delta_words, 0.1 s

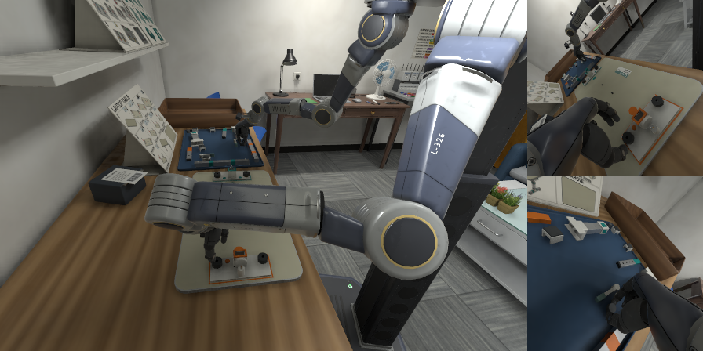R -83 477 1133, 0 100 0, -67 0 74, 5, tips 15 33 125, 15 63 126, 6 43 75, -10 40 66, -21 39 59. L -84 422 386, 0 100 -1, -15 0 -99, 43, tips 15 -18 124, 23 -76 125, 6 -76 125, -10 -40 66, -21 -39 60. Base. Camera 1298, 3 51 86, 100 -5 0

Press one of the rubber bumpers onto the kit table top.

R right 0 tipaway 0 close 5t501511496i502489496m500500497r500500497l500500498 L open 1t500500500i500500500m500499500r500500500l500500500 B500500500
